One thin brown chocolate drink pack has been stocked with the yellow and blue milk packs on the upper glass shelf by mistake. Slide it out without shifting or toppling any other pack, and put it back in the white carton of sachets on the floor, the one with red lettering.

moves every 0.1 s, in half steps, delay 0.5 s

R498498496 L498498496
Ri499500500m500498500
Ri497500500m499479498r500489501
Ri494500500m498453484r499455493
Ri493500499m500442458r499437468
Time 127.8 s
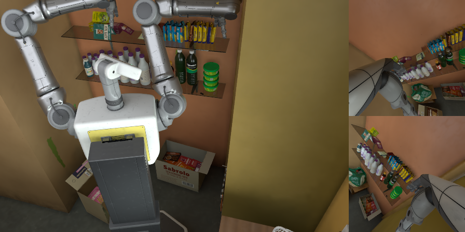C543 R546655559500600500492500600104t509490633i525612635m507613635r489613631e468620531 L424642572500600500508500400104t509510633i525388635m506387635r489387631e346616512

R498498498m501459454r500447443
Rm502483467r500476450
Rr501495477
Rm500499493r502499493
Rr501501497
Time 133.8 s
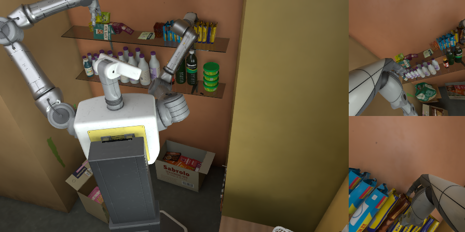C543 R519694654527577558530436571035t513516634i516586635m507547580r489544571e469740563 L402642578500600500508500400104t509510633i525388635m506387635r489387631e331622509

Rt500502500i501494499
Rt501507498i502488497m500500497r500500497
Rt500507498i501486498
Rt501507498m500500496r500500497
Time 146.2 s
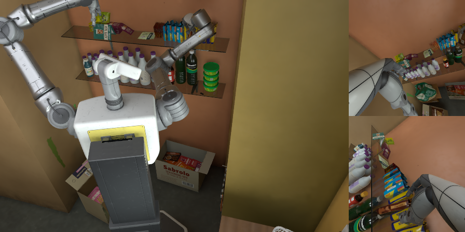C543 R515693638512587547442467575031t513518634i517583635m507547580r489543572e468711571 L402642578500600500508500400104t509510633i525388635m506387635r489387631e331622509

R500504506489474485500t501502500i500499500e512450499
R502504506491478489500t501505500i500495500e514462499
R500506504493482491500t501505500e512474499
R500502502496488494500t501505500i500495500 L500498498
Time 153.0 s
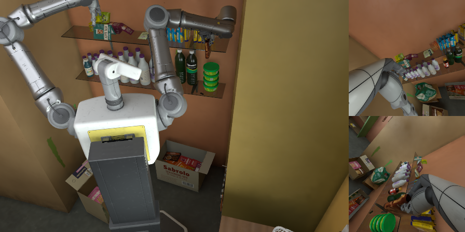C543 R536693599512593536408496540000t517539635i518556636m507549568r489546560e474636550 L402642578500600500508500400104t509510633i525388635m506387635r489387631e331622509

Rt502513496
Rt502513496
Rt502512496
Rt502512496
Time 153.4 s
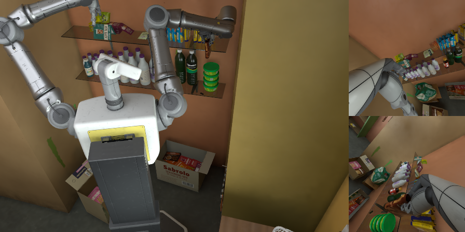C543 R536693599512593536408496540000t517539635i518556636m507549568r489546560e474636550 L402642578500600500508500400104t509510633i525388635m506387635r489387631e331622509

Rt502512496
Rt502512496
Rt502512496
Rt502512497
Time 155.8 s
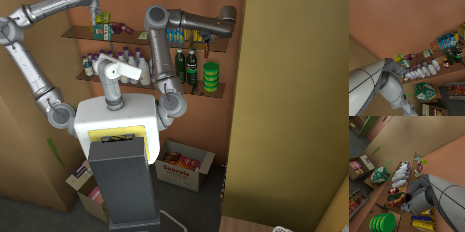C543 R536693599512593536408496540000t517539635i518556636m507549568r489546560e474636550 L402642578500600500508500400104t509510633i525388635m506387635r489387631e331622509

R500500498t502512497 L498500496
R500506498t502512497e502512504 L498506496e502508502
R498512496t502512497e502520502 L500514498e502516502
R498520496t502512496e500526502 L500522498e504524504
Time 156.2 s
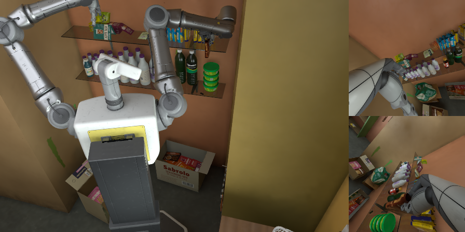C543 R536693599512593536408496540000t517539635i518556636m507549568r489546560e474636550 L402642578500600500508500400104t509510633i525388635m506387635r489387631e331622509

R498526498t502512496e502532502 L498528496e502532504
R500532498t502512496e502540502 L498534496e502538504
R500538498t502512496e502544504 L498538498e502542504
R498544496t502512496e502546506 L498544498e500544506
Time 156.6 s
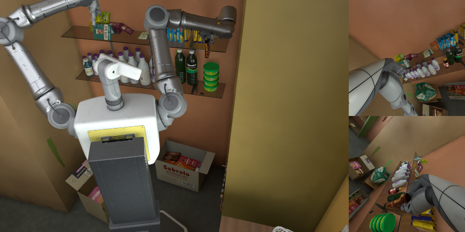C543 R536694599512593536408496540000t517539635i518556636m507549568r489546560e474637550 L402643578500600500508500400104t509510633i525388635m506387635r489387631e331623509

R498548496t502512496e500548506 L500548496e498544506
R498544498t502512497e502546506 L500546496e500544506
R500538498t502512497e502544504 L498540496e500542504
R500536496t502512497e502542502 L498536496e502540504
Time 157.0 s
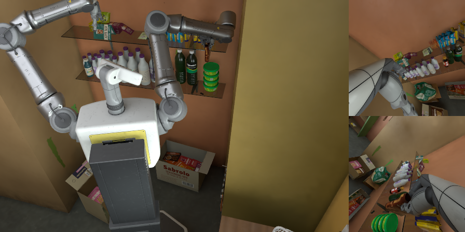C543 R536701599512593536408496540000t517539635i518556636m507549568r489546560e474643550 L402650578500600500508500400104t509510633i525388635m506387635r489387631e331629509

R498536496t502512496e502542502 L500536496e502542504
R498538496t502512496e500544502 L500538496e502542504
R500540498t502512496e502546504 L498540496e502542504
R500538498t502512496e502544502 L498538498e502542504
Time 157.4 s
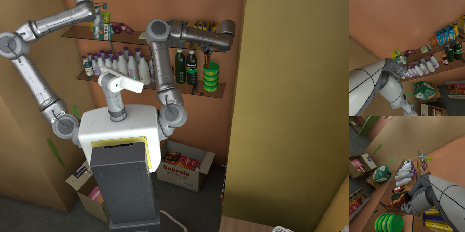C543 R536711599512593536408496540000t517539635i518556636m507549568r489546560e474653551 L402660578500600500509500400104t509510633i525388635m506387635r489387631e331638509

R498538498t502512496e502544502 L498540498e502542504
R498536496t502512496e500544502 L500538496e502542504
R498536496t502512497e502542502 L500536496e502542504
R500538496t502512497e502544502 L498540496e502542504
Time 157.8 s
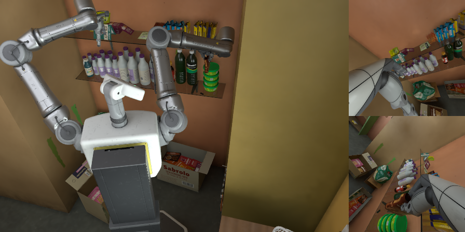C543 R536720599512593536408496540000t517539635i518556636m507549568r489546560e474662551 L402669578500600500508500400104t509510633i525388635m506387635r489387631e331647509

R500538498t502512497e502546504 L498540496e502544504
R498540498t502512496e502546504 L500540498e502544504
R498540498t502512496e500544502 L500540498e502544504
R500540498t502512496e502544502 L498542498e500544504
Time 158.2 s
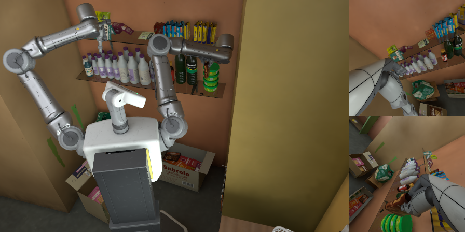C543 R536729599512593536408496540000t517539635i518556636m507549568r489546560e474671551 L402678578500600500508500400104t509510633i525388635m506387635r489387631e331656509

R500538496t502512496e502544504 L498540496e500544504
R498536496t502512496e500544502 L500538496e502542504
R498540498t502512496e500544502 L500538496e502542504
R500538498t502512497e502544502 L498538498e502542504
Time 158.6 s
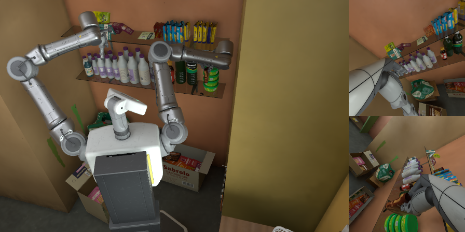C543 R536738599512593536408496540000t517539635i518556636m507549568r489546560e474680551 L402687578500600500508500400104t509510633i525388635m506387635r489387631e331666509

R500538498t502512497e502544504 L498540498e502542504
R498536498t502512497e500544502 L500538498e502542504
R498538496t502512496e500544502 L500538496e502542504
R500538496t502512496e502544502 L498538496e502542504
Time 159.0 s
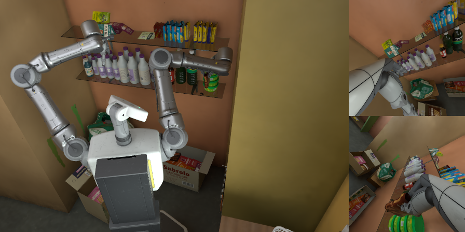C543 R536747599512593536408496540000t517539635i518556636m507549568r489546560e474689551 L402696578500600500508500400104t509510633i525388635m506387635r489387631e331675509

R500540498t502512496e502544504 L498540496e500542504
R498536498t501512496e502542502 L500536498e502540504
R498536498t501512496e500542502 L500536498e502540504
R500536498t501511497e502542502 L498538496e502542504
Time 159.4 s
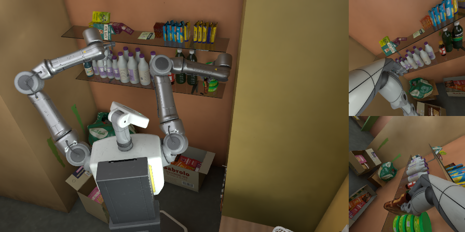C543 R536756599512593536408496540000t517539635i518556636m507549568r489546560e474698551 L402705578500600500508500400104t509510633i525388635m506387635r489387631e331684509

R500538498t501511497e502544502 L498540496e500542504
R498538496t501511497e502544502 L500540498e502542504
R498538496t501511496e500544502 L500538498e502542504
R500536498t501511496e502542502 L498536498e502542502
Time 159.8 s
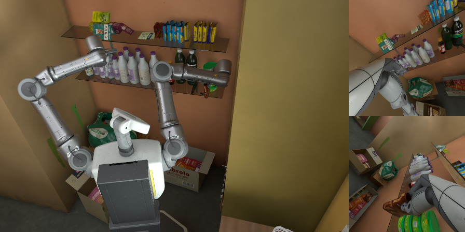C543 R536764599512593536408496540000t517540635i518557636m507549568r489546560e474707551 L402713578500600500508500400104t509510633i525388635m506387635r489387631e331693509

R500532498t501511496e502542500 L498532498e504540502
R498526498t501511497e502538498 L500526496e506538502
R498518498t501511497e500528500 L500520496e504528502
R500510496t501511497e502518502 L498512498e502516504
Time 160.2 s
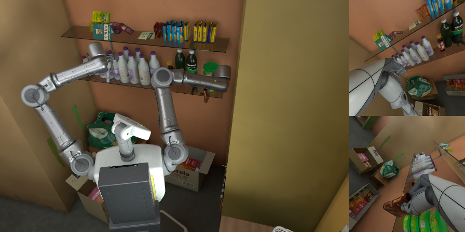C543 R536774599512593536408496540000t517540635i518557636m507549568r489546560e474716551 L402723578500600500508500400104t509510633i525388635m506387635r489387631e331702509

R500504496 L498506498
Rt501511496
R498500498t501511496
Rt501511497
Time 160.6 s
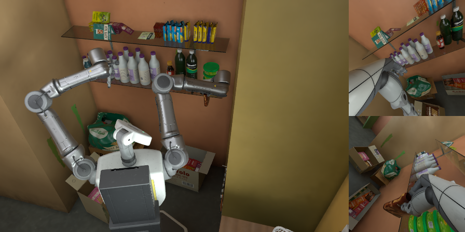C543 R536782599512593536408496540000t517540635i518557636m507549568r489546560e474724550 L402730578500600500508500400104t509510633i525388635m506387635r489387631e331710509

Rt501511497
Rt501511497
Rt501511497
R500500498t501511497 L500502496
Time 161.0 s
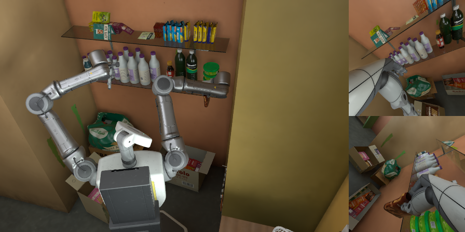C543 R536783599512593536408496540000t517540635i518557636m507549568r489546560e474726550 L402732578500600500508500400104t509510633i525388635m506387635r489387631e331712509

R500506498t501511497e502512502 L500508496e502510504
R500514498t501511497e502520502 L498514498e502518504
R498520498t501511496e502526502 L498520498e502524504
R498526498t501511496e500532502 L500526498e502530504
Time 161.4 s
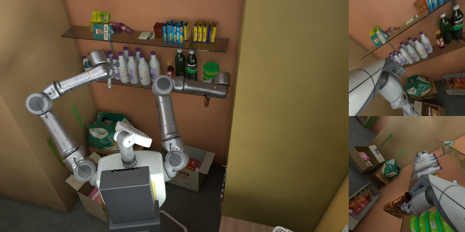C543 R536783599512593536408496540000t517540635i518557636m507549568r489546560e474726550 L402732578500600500508500400104t509510633i525388635m506387635r489387631e331712509

R498534498t501511496e502538502 L500534498e502538502
R500540498t501511497e502544502 L500540498e500542502
R500544498t501511497e502546504 L498546498e498544504
R500548498t501511497e502548506 L498548498e496546506
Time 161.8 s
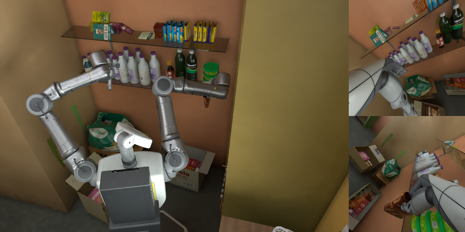C543 R536785599512593536408496540000t517540635i518557636m507549568r489546560e474728550 L402734578500600500508500400104t509510633i525388635m506387635r489387631e331714509

R498544498t501512496e500546504 L498546498e498544504
R498542498t501512496e500544504 L500542496e500542504
R500536496t501512496e502542502 L500536496e502540504
R500534496t501512496e502542502 L500536498e502540502
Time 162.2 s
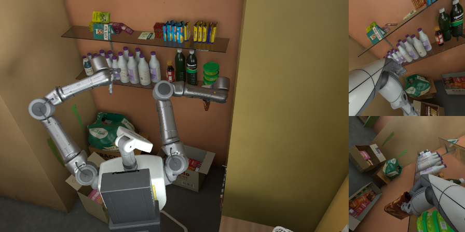C543 R536793599512593536408496540000t517540635i518557636m507549568r489546560e474736550 L402742578500600500508500400104t509510633i525388635m506387635r489387631e331721509

R500536498t501512496e502542502 L500538498e502542502
R498540500t501512496e502544502 L500540496e500544504
R498538498t501512496e500544502 L498538498e502542504
R500538498t501512496e500544502 L498540498e500542502
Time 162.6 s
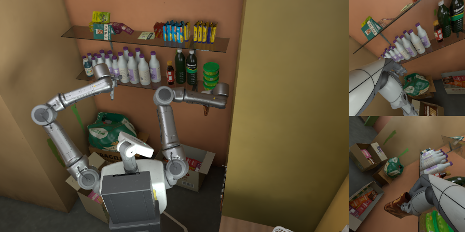C543 R536803599512593536408496540000t517540635i518556636m507549568r489546560e474745551 L402752578500600500508500400104t509510633i525388635m506387635r489387631e331731510

R500538498t501512497e502544502 L500538496e502542502
R500540498t501512497e502544502 L500540498e502544504
R500538498t501512496e500544502 L500540498e502544504
R498540498t501512496e500546502 L498542498e500544504
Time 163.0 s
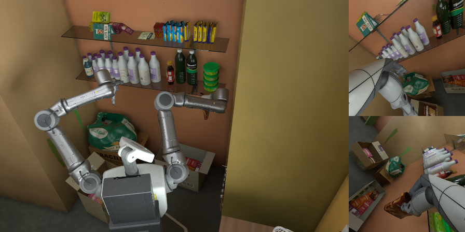C543 R536812599512593536408496540000t517540635i518556636m507549568r489546560e474754551 L402761578500600500508500400104t509510633i525388635m506387635r489387631e331740510

R498540498t501512496e500544502 L498540498e500542502
R500538498t501512496e502542502 L500538498e502540502
R500538498t501512496e502544504 L500540496e500542504
R500538498t501512496e500544504 L500540498e500542504
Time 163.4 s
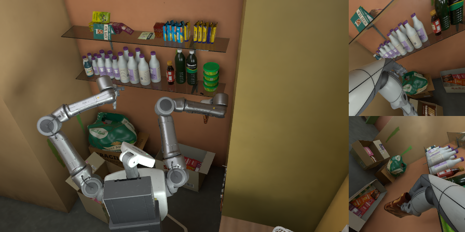C543 R536821599512593536408496540000t517540635i518556636m507549568r489546560e474763551 L402770578500600500508500400104t509510633i525388635m506387635r489387631e331749509

R498538498t501512496e500542502 L498538498e502540502
R498536498t501512496e500542500 L500536498e502540502
R500538498t501512496e502542502 L500538498e500542504
R500536498t501512496e502542502 L498538498e500542504
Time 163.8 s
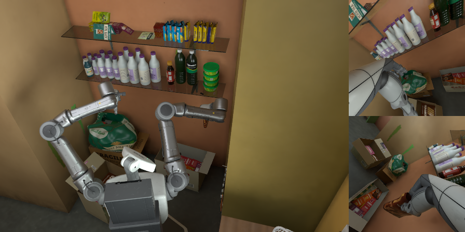C543 R536831599512593536408496540000t517540635i518556636m507549568r489546560e474772551 L402779578500600500508500400104t509510633i525388635m506387635r489387631e331758509

R500538498t501512497e502544502 L498540498e500542502
R498538498t501512497e500544502 L500540498e502542502
R500540498t501512496e500544502 L500540498e502542504
R500538498t501512496e502542502 L500538498e500542504
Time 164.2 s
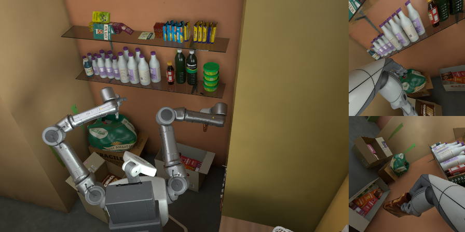C543 R536839599512593536408496540000t517540635i518556636m507549568r489546560e474781551 L402788578500600500508500400104t509510633i525388635m506387635r489387631e331767509

R500536498t501512496e502542502 L498536498e500540502
R498536498t501512496e500542502 L498538498e500540502
R498536498t501512496e500542502 L500536498e502540502
R500538498t501512496e502542502 L500538498e502542504
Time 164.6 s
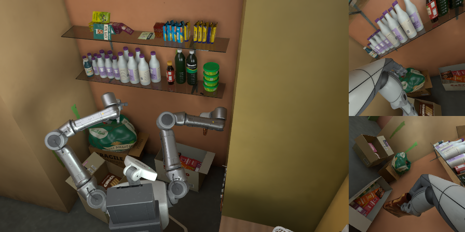C543 R536848599512593536408496540000t517540635i518556636m507549568r489546560e474790551 L402797578500600500508500400104t509510633i525388635m506387635r489387631e331776509

R500538498t501512496e502542502 L500538496e500542504
R500538498t501512496e502542502 L498538498e500542502
R498536500t501512496e500542502 L498536498e502540502
R498532500t501512497e500540500 L500534498e502540502
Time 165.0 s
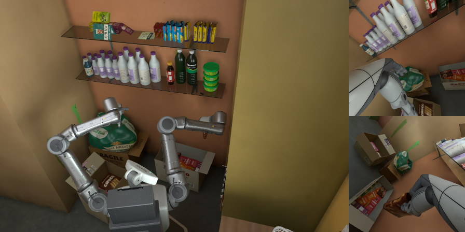C543 R536857599512593536408496540000t517540635i518556636m507549568r489546560e474799551 L402806578500600500508500400104t509510633i525388635m506387635r489387631e331785509

R500526498t501512497e502538498 L500528498e506538502
R500518498t501512496e502530498 L500520498e504530502
R500512498t501512496e502520500 L500512498e502518502
Rt501512496 L498506498
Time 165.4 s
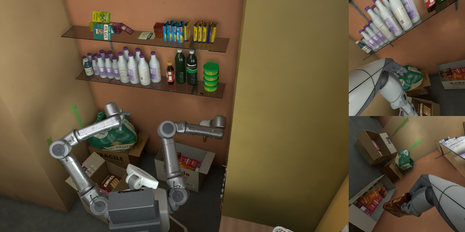C543 R536866599512593536408496540000t517540635i518556636m507549568r489546560e474808551 L402815578500600500508500400104t509510633i525388635m506387635r489387631e331793510

Rt501512496
R498500498t501512496
Rt501512496
Rt501512496 L500500498
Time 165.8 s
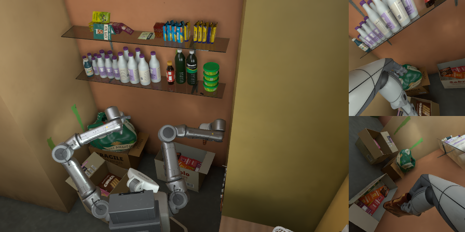C543 R536872599512593536408496540000t517540635i518556636m507549568r489546560e474816550 L402821578500600500508500400104t509510633i525388635m506387635r489387631e331801509

Rt501512496
Rt501512496
Rt501512497
Rt501512497
